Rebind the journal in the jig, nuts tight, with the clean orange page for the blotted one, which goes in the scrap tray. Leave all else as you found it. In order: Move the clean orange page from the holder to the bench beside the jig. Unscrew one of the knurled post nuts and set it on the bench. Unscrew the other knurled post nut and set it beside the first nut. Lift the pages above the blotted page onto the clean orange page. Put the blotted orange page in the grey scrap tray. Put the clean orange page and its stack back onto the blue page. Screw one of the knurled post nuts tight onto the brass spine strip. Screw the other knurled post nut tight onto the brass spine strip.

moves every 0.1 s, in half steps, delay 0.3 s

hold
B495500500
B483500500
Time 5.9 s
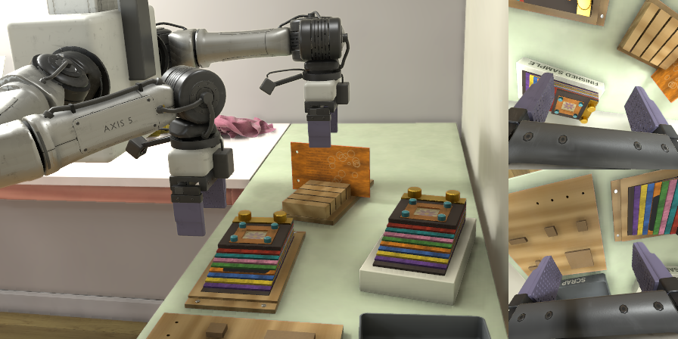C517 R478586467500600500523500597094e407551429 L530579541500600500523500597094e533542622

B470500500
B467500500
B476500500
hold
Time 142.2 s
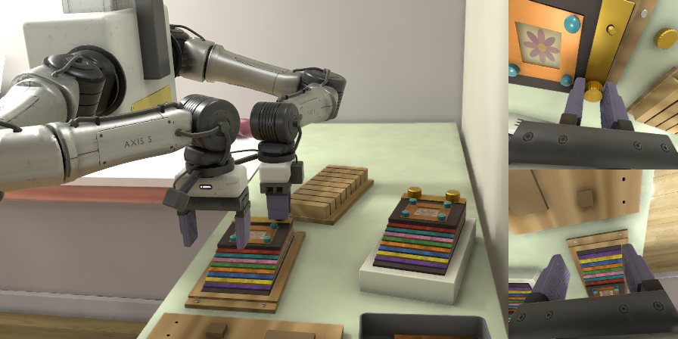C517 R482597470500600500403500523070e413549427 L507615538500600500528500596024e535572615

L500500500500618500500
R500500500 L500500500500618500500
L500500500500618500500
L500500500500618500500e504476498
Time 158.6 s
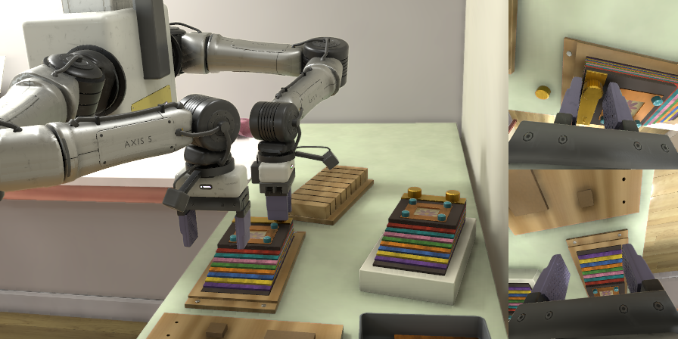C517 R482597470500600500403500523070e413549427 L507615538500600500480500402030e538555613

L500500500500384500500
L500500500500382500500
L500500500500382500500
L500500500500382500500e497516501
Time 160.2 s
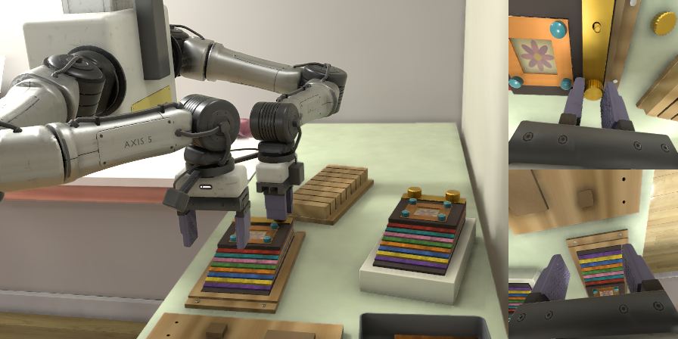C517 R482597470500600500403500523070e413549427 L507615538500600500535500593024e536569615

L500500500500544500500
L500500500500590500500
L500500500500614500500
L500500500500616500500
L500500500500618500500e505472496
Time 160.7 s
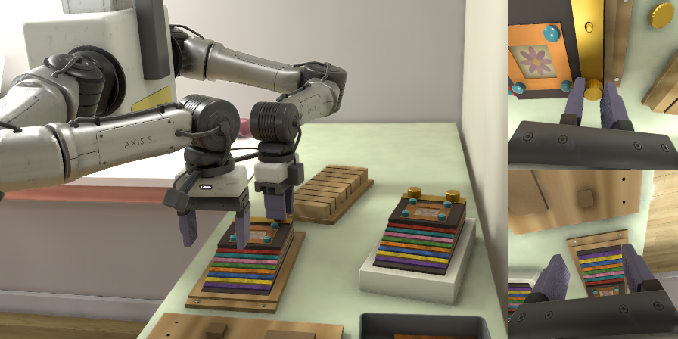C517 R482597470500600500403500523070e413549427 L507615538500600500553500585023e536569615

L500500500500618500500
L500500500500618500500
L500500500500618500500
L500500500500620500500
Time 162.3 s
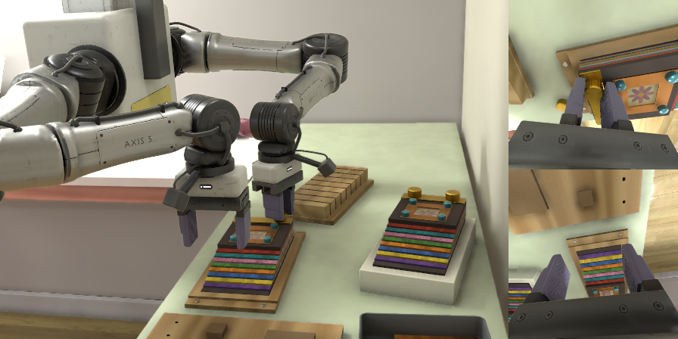C517 R482597470500600500403500523070e413549427 L507615538500600500433500426023e538553612

L500500500500614500500
L500500500500580500500e501484498
L500500500500542500500
L500500500500514500500
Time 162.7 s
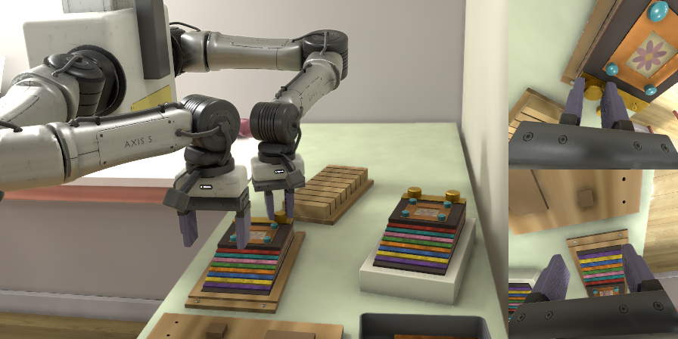C517 R482597470500600500403500523070e413549427 L507615538500600500400500499024e538551612

hold
hold
L500500500500500500510
hold
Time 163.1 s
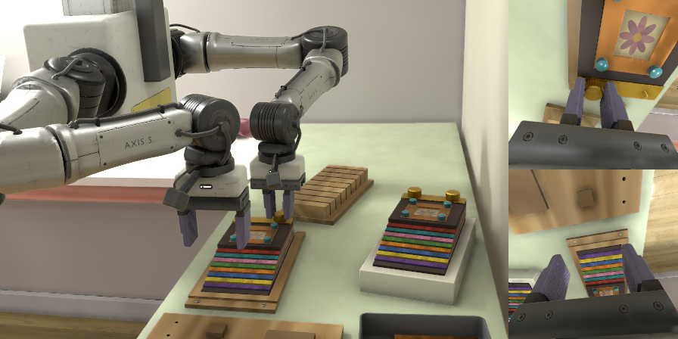C517 R482597470500600500403500523070e413550427 L507615538500600500404500527023e538549611

hold
hold
hold
hold
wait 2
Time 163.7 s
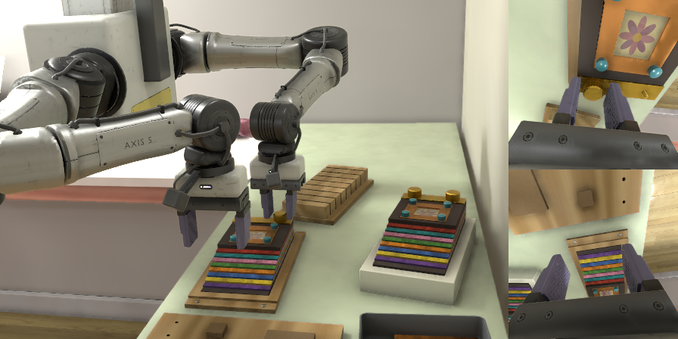C517 R482597470500600500403500523070e413550427 L507615538500600500404500527033e538549611

L500490500500478500506
L500480500500456500500
L499472502500428500500
L496470507500408500500
L492478516500396500500
L489490524500394500500
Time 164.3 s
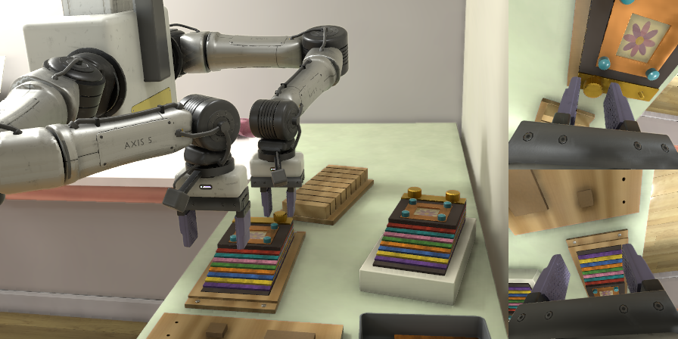C517 R482597470500600500403500523070e413550427 L507613538500600500401500513033e538548612

L486498529500390500500
L485500531500386500500
L485500531500384500500e503506521
L484500532500384500500e503502521
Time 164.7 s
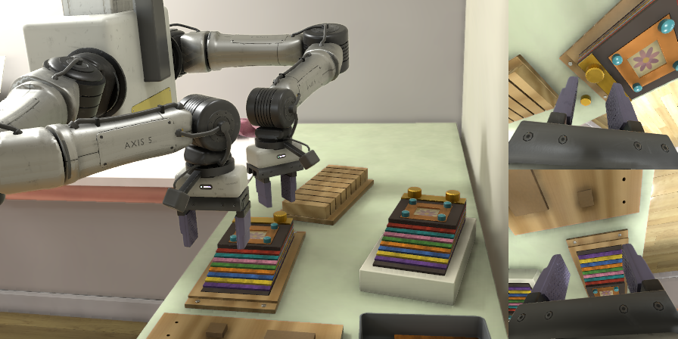C517 R482597470500600500403500523070e413550427 L506609541500600500415500447039e539548615

L482500531500384500500
L484504532500382500500
L484500532500382500500
L485500531502382501500
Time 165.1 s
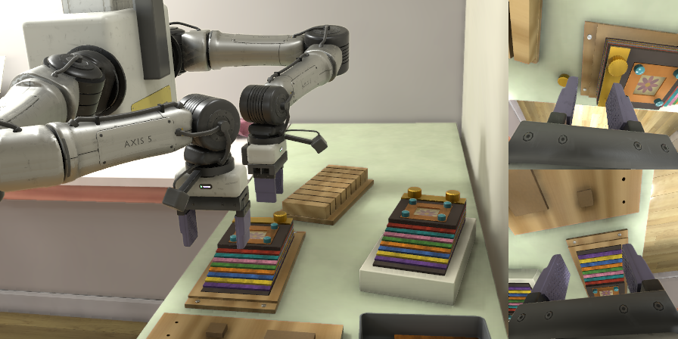C517 R482597470500600500403500523070e413549427 L503608548500600500480500402039e540549619

L485500531502384501500
L484500532500384500500
L484500532500382500500e500512522
L486504529500382500500e500516522
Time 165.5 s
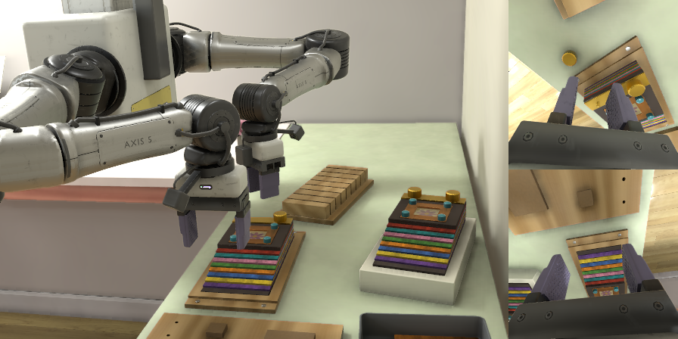C517 R482597470500600500403500523070e413549427 L499609554500600500559500419039e541552624

L490512522500382500500
L492520516500384500500
L495530508500384500500
L498538503502384501500
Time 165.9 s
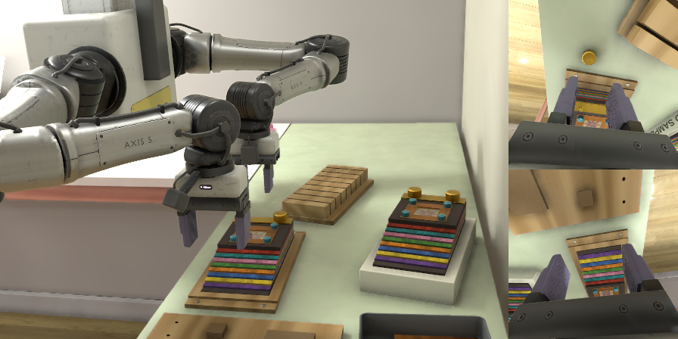C517 R482597470500600500403500523070e413549427 L496609561500600500599500489039e541556629

L500540500500386500500
L500536500500396500500
L500528500500420500500
L500518500500448500500
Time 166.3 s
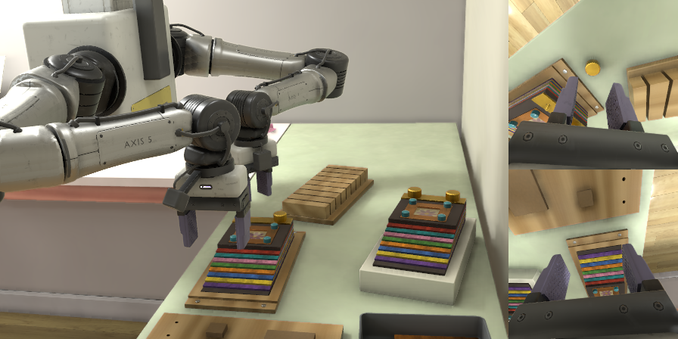C517 R482597470500600500403500523070e413549427 L495615563500600500575500566039e539565632

L501508498500474500500
hold
hold
hold
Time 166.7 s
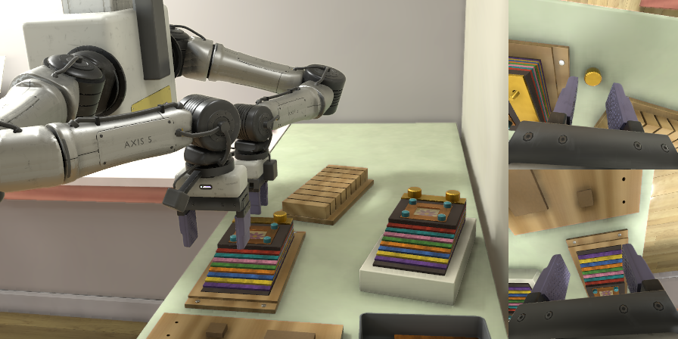C517 R482597470500600500403500523070e413549427 L495621563500600500526500596039e537574633

L497506501500500500493
L497514501
L497526501e497508501
L497532501
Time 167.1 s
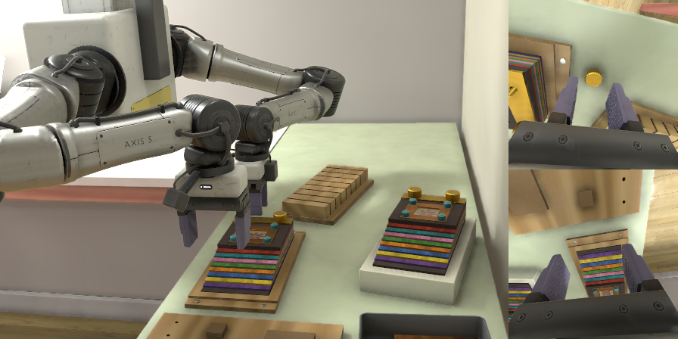C517 R482597470500600500403500523070e413549427 L495621563500600500522500597039e537575633

L497528501
L498520499
L500510500
hold
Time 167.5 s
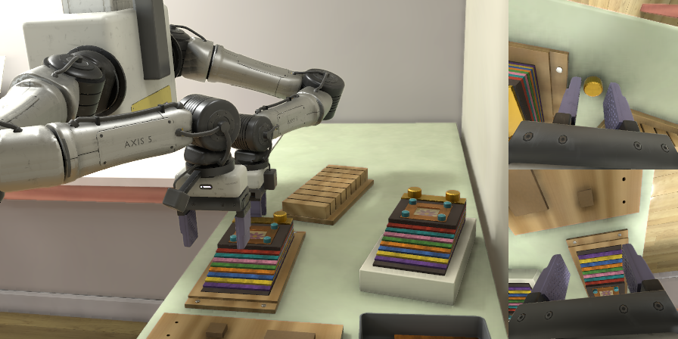C517 R482597470500600500403500523070e413549427 L494626563500600500522500598032e536576633

hold
L500500500498500499467
hold
hold
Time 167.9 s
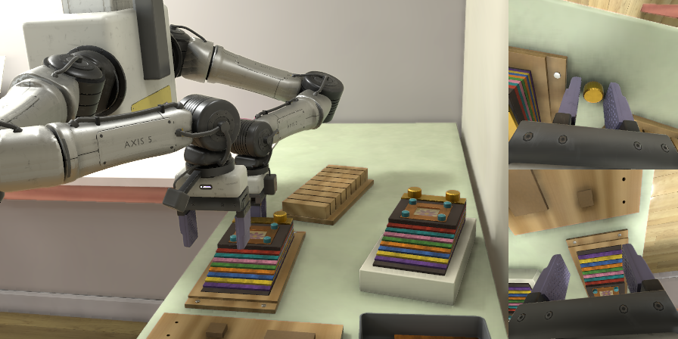C517 R482597470500600500403500523070e413549427 L494628563500600500522500598032e536578633

hold
hold
hold
hold
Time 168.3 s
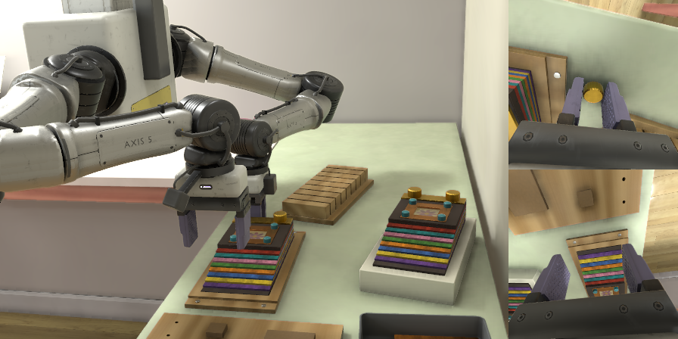C517 R482597470500600500403500523070e413549427 L494628563500600500522500598024e536578634

hold
L500492500
L500480500
L500460500
L500446500
L500436493500492500500
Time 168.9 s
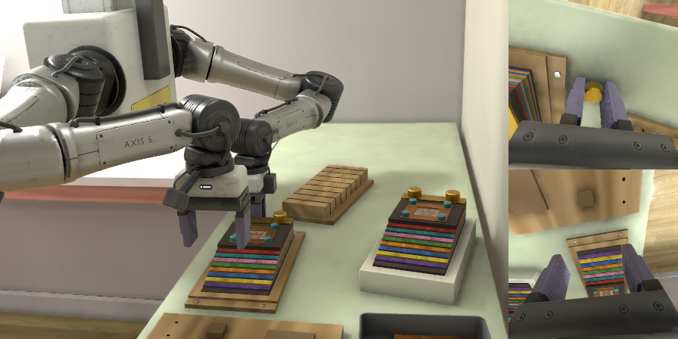C517 R482597470500600500403500523070e413549427 L494627563500600500522500598023e536578634

L496438483502480501500
L494450470502462501500
L491466456500446500500
L489478443500428500500e493502438
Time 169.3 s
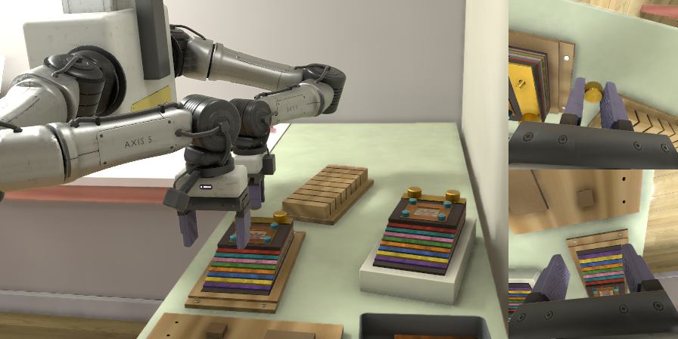C517 R482597470500600500403500523070e413549427 L494616562500600500518500598023e537573632

L488484435500418500500
L488488437500422500500
L489492447498434499500
L492494464498454499500
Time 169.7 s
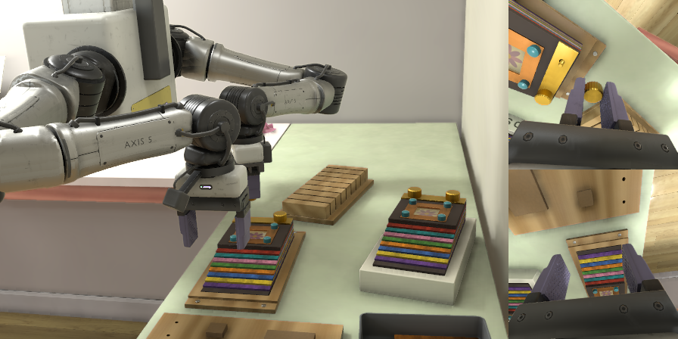C517 R482597470500600500403500523070e413549427 L492609553500600500476500597023e537571622

L496496481500472500500
L498498492500486500500
hold
hold
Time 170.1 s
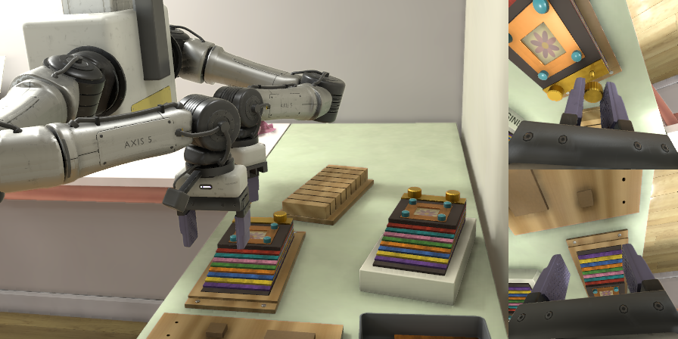C517 R482597470500600500403500523070e413549427 L490607543500600500439500579023e534573611

hold
L500506500500500500500
L500514500500498500500
L500524500500496500500
L500528500500496500500
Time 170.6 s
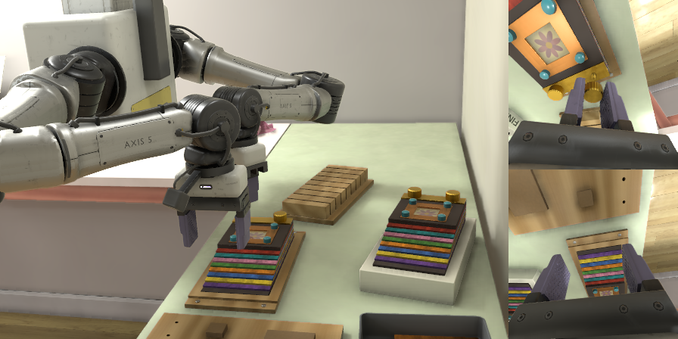C517 R482597470500600500403500523070e413549427 L490607542500600500436500577023e534574610

L500526500
L500518500
L500510500
L500506500
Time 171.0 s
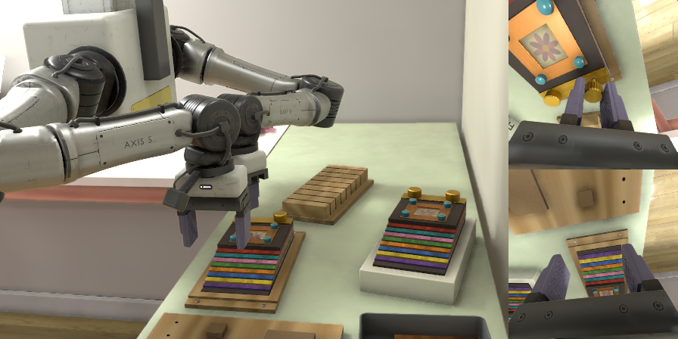C517 R482597470500600500403500523070e413549427 L490612542500600500435500576023e533576611

L500504500
hold
hold
L500502500500546500500
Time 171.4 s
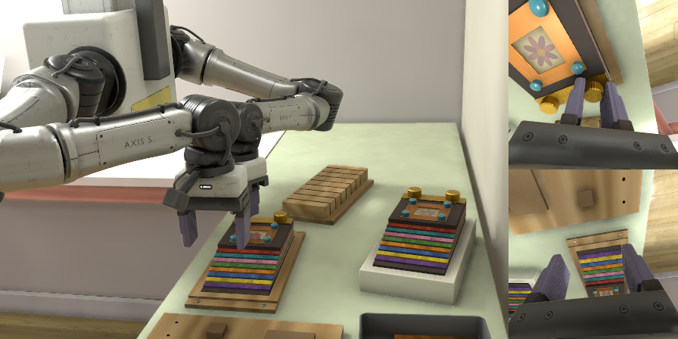C517 R482597470500600500403500523070e413549427 L490614542500600500434500575023e533578611

L500502500500592500500
L500502500500616500500e513462499
L500502500500616500500
L500502500500618500500
L500502500500618500500
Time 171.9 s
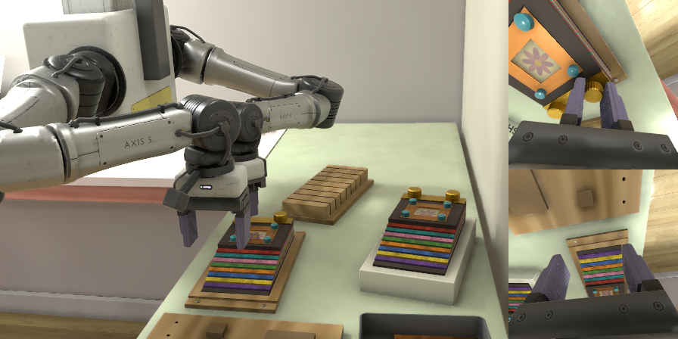C517 R482597470500600500403500523070e413549427 L490614542500600500460500592023e533576611

L501502498500618500500
L501502498500618500500e506466494
L501502498500620500500
L501502498500618500500
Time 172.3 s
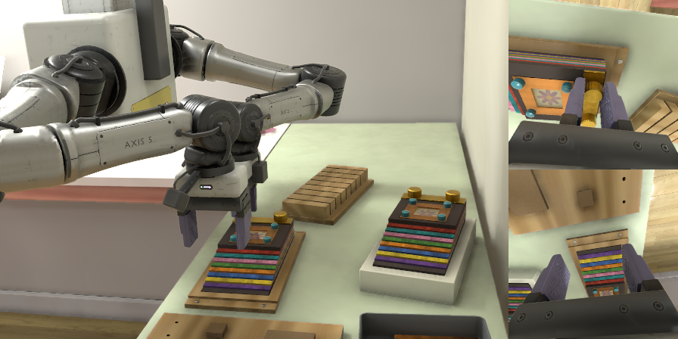C517 R482597470500600500403500523070e413549427 L490614542500600500540500591023e535569611

L499502497500618500500
L499502497500618500500
L499502497500620500500
L499502497500618500500
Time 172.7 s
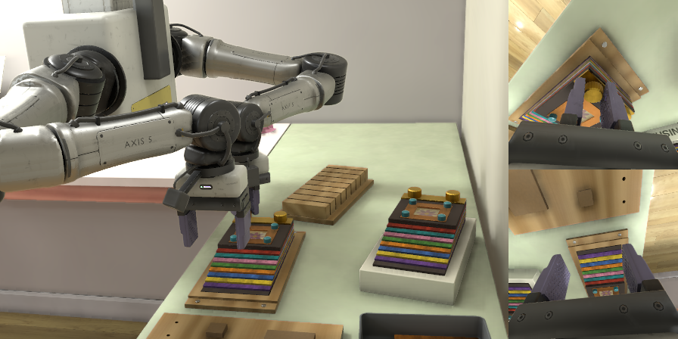C517 R482597471500600500403500523070e413549427 L490614543500600500595500531023e536562610

L499502497500618500500e501472491
L497502498500618500500
L497502498500620500500
L497502498500620500500
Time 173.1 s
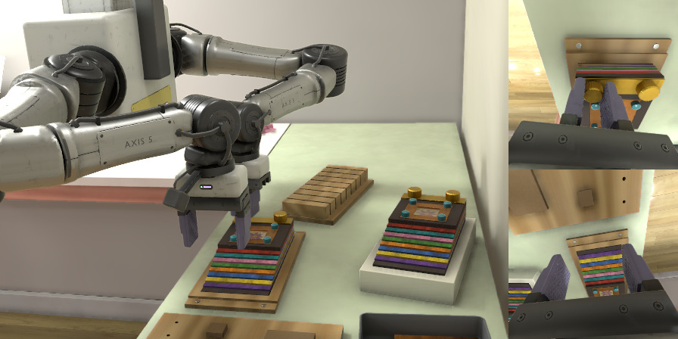C517 R482597470500600500403500523070e413549427 L490614543500600500587500451023e537558609

L497502498500618500500
L497502501500618500500
L497502501500618500500
L497502501500618500500e498476492
